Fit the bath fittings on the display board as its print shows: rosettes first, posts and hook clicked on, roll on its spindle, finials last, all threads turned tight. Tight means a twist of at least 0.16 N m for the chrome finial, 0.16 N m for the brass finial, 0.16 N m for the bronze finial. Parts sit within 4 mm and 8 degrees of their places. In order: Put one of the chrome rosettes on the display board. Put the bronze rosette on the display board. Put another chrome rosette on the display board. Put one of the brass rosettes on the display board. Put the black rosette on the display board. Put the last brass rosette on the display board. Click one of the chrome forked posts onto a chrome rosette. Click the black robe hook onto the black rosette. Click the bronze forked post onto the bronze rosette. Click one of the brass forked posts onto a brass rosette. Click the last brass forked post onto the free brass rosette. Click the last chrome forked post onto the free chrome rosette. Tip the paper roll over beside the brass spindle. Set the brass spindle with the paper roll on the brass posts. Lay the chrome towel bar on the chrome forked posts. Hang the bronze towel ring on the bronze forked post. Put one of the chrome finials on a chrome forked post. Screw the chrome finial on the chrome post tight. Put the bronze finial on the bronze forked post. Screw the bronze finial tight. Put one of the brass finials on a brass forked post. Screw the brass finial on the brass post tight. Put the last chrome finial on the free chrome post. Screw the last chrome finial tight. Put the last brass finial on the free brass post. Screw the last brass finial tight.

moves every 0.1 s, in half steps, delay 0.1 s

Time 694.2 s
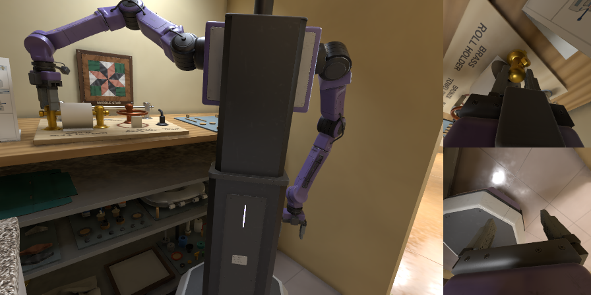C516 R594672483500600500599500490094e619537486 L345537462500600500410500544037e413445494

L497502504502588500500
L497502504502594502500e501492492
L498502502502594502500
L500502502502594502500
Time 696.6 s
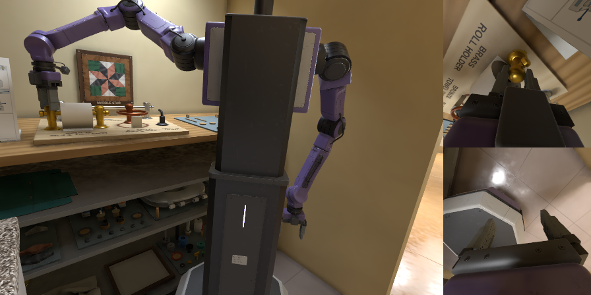C516 R594672483500600500599500490094e619537486 L345537462500600500410501544037e413445494

L497502504502588500500
L497502504502592500500
L499502504502594500500
L500502502502594502500
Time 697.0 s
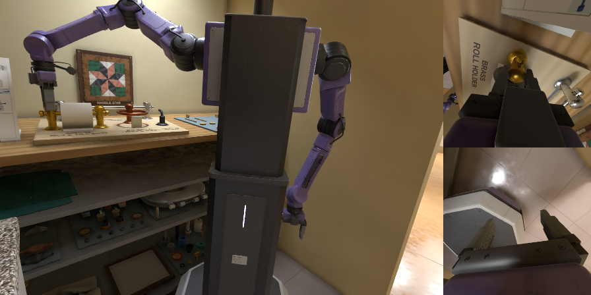C516 R594672483500600500599500490094e619537486 L345537462500600500440500580037e413444493

L500500502502594500500
L500500502502594500500
L500500502502590500500
L500500502502566500500e501492494
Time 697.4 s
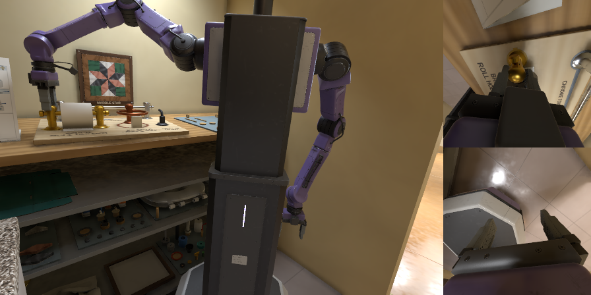C516 R594672483500600500599500490094e619537486 L345537463500600500481500598037e413443491

hold
hold
hold
hold
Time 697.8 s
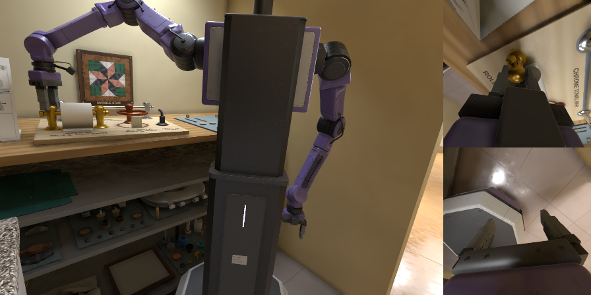C516 R594672483500600500599500490094e619537486 L345537463500600500503500600037e413442491

hold
hold
hold
L500500498
hold
L500498498
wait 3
L502498500502492500510
L502498500502454500504
L502498500502408500500
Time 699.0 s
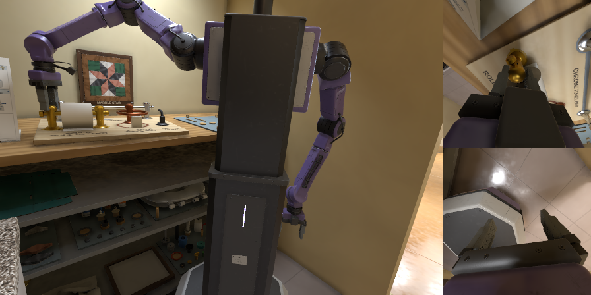C516 R594672483500600500599500490094e619537486 L345537463500600500501500600037e413442491

L502498500500372500500
L502498500500354500500
L502498500500350500500e501516520
L502502500500356500500
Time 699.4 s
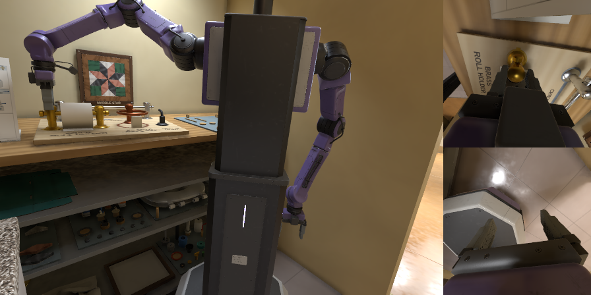C516 R594672483500600500599500490094e619537486 L345537463500600500439500579041e413444493

L500504500500394500500
L498504500502442500460
L500504500502502500500
L496502501502548500500
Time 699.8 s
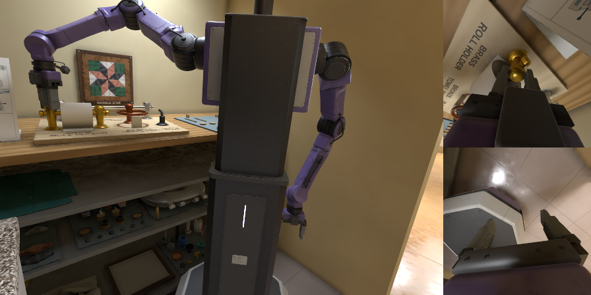C516 R594672483500600500599500490094e619537486 L346537462501600500407501537037e413446495

L496502501500576502500
L498502502502588502500
L498502502502592502500e501492492
L498502502502594502500
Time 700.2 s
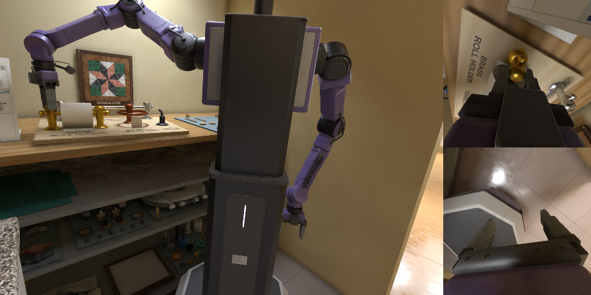C516 R594672483500600500599500490094e619537486 L345537462501600500431501572037e413444493

L498502502502594502500
L498502502502592502500
L498502502502592500500
L498502502502588500500
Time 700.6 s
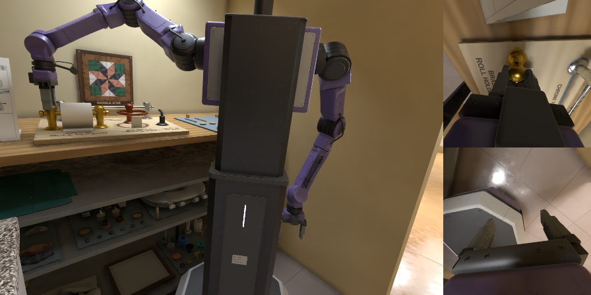C516 R594672483500600500599500490094e619537486 L345537463500600500475500597037e413443492

L500502502502564500500
hold
L500502500502514500500
hold
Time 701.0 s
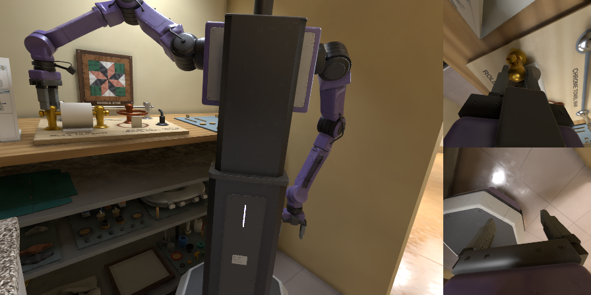C516 R594672483500600500599500490094e619537486 L345537463500600500502500600037e413442490

hold
hold
L500502500502454500510
L500502500502408500504
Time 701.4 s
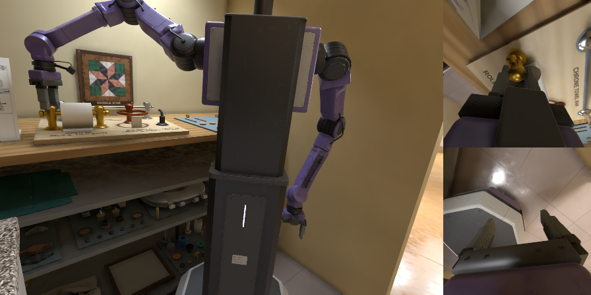C516 R594672483500600500599500490094e619537486 L345537463500600500503500600037e413442490

L500502500500368500500e499518522
L500502500500354498500
L500502500500348500500
L500502500500354500500
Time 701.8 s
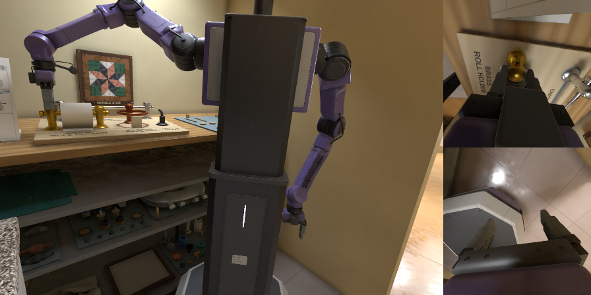C516 R594672483500600500599500490094e619537486 L345537463500600500432500573041e413444493

L500502500500392500500
L500502500500444500460
L500502500500504500500
L496502501500548500500e500498498
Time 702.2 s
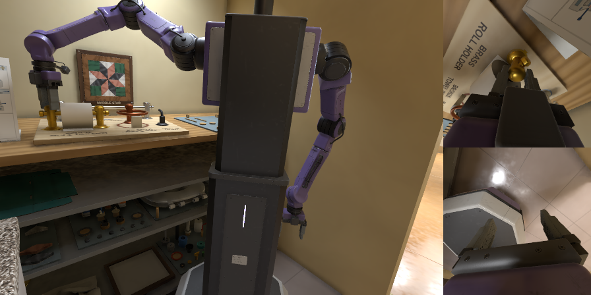C516 R594672483500600500599500490094e619537486 L346537462500600500407500537037e413445495

L498502502502576500500
L498502502502588502500
L498502502502594502500
L498502502502594502500
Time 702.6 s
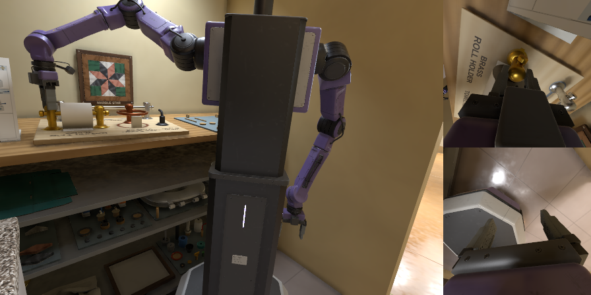C516 R594672483500600500599500490094e619537486 L345537462500600500427500568037e413445494

L498502502502592500500
L498502502502592500500e499492490
L498502502502592500500
L500502502502588502500
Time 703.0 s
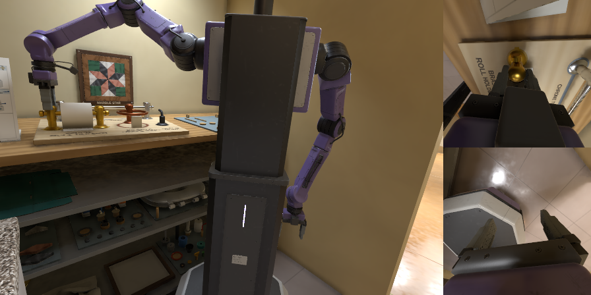C516 R594672483500600500599500490094e619537486 L345537463501600500475500597037e413443492

L500502502502564502500
hold
hold
hold
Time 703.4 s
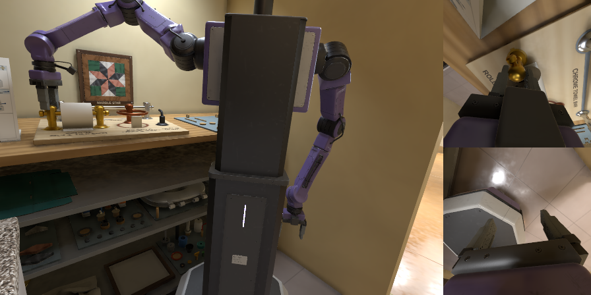C516 R594672483500600500599500490094e619537486 L345537463500600500502500600037e413442491

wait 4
L500504500
hold
hold
L498504500502454500510
L498504500502408500503
L500504500502368498500
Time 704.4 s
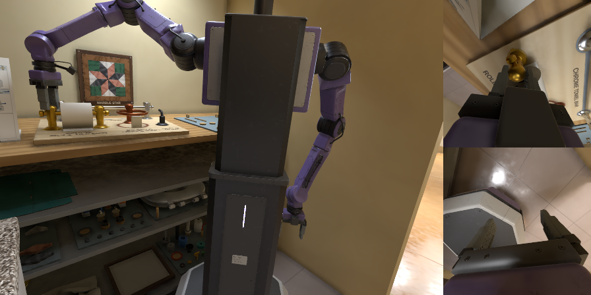C516 R594672483500600500599500490094e619537486 L345537463500600500499500600045e413442491

L500502500500354498500e501518520
L500502500500350498500
L500502500500356500500
L500502502500394500500
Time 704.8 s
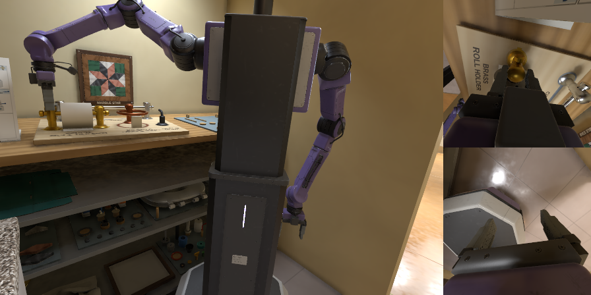C516 R594672483500600500599500490094e619537486 L345537462501600500424500565040e413445494

L500502502500442500460
L499500504500502500500
L497500504500548502500
L497500504502576502500e501492496
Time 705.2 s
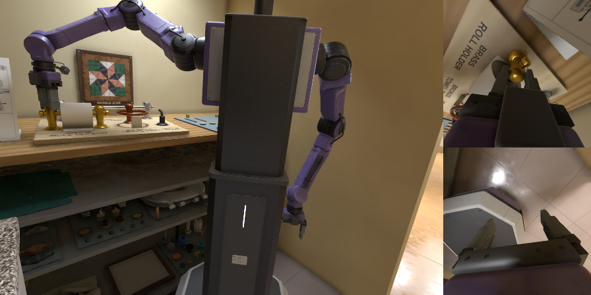C516 R594672483500600500599500490094e619537486 L346537462501600500407501537037e413446495

L497500504502590502500
L497500504502594502500
L497500504502592502500
L498500502502578502500
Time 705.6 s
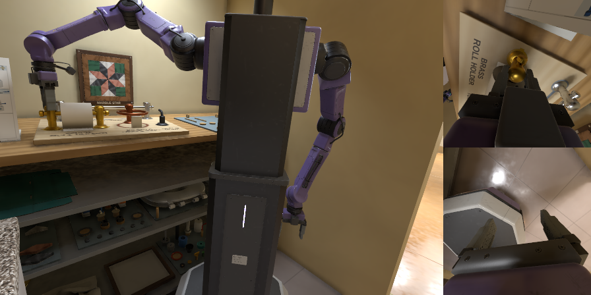C516 R594672483500600500599500490094e619537486 L345537462500600500430500572037e413445494

L498502502500560500500
L500502500500486500500
hold
L502502500500464500500
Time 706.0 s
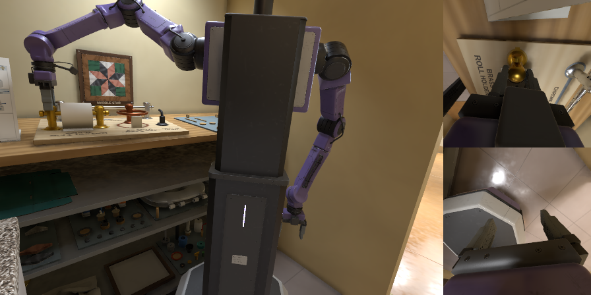C516 R594672483500600500599500490094e619537486 L345537462500600500451500587037e413444493

hold
hold
L502502502500510500500
L502502502500520500500
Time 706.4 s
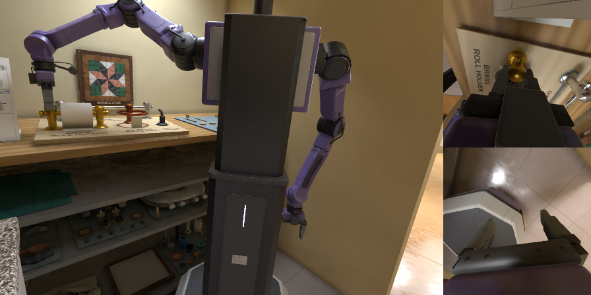C516 R594672483500600500599500490094e619537486 L345537462500600500442500582037e413444493

L502502502500522500500
hold
hold
hold
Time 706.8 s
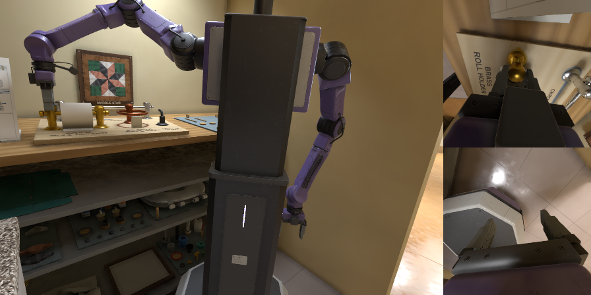C516 R594672483500600500599500490094e619537486 L345537462500600500449500586037e413443493

hold
L502502500500504500510
L502502500500504500504
hold
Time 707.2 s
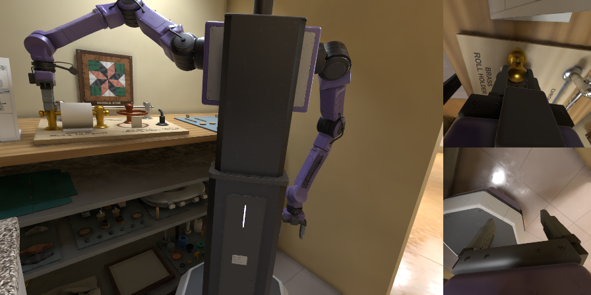C516 R594672483500600500599500490094e619537486 L345537463500600500450500587041e413443493

L500502500
L500498500
L502478498
L508454499
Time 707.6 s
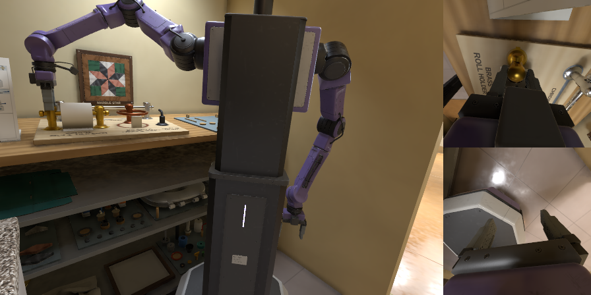C516 R594672483500600500599500490094e619537486 L345537463500600500451500587041e413443493

L530432500e538462518
L558424502500500500519
L587434503
L609448504
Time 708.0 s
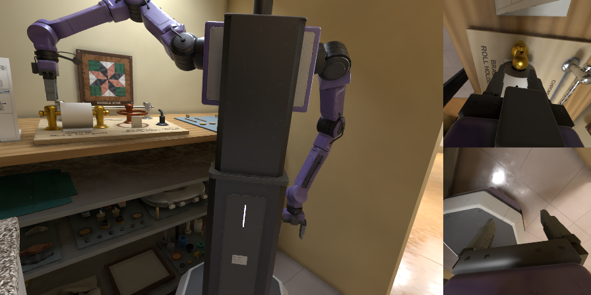C516 R594672483500600500599500490094e619537486 L352526463500600500451500587060e421436496

L619462501
L625468502e596452536
L625472502e598460536
L623472504e598466533
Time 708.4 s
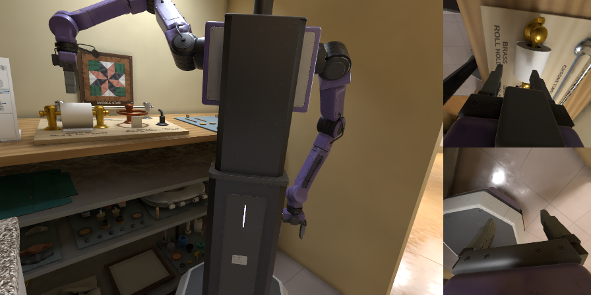C516 R594672483500600500599500490094e619537486 L371519463499600500451500587060e436427502

L607476503e589474525
L587482503
L554490502
hold
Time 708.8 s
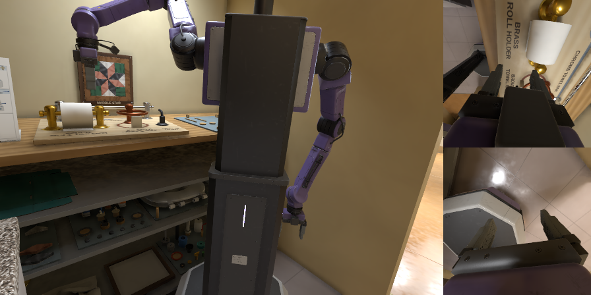C516 R594672483500600500599500490094e619537486 L386516464499600500451499587060e449424505

hold
hold
hold
hold
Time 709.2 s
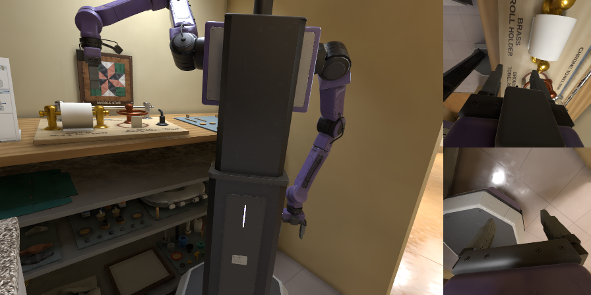C516 R594672483500600500599500490094e619537486 L387516464500600500451500587060e450424505

hold
hold
hold
hold
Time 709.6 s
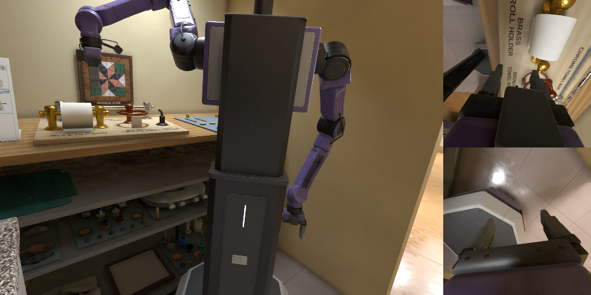C516 R594672483500600500599500490094e619537486 L387515464500600500451500587060e450424505

hold
hold
hold
hold
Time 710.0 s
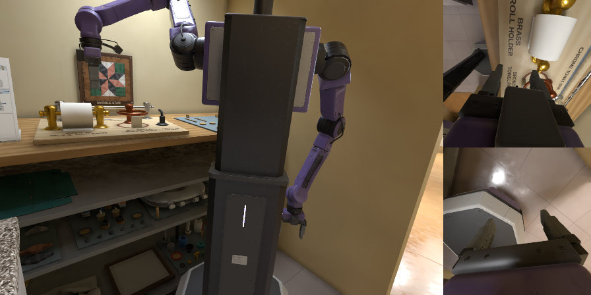C516 R594672483500600500599500490094e619537486 L387515464500600500451500587060e450424505

done
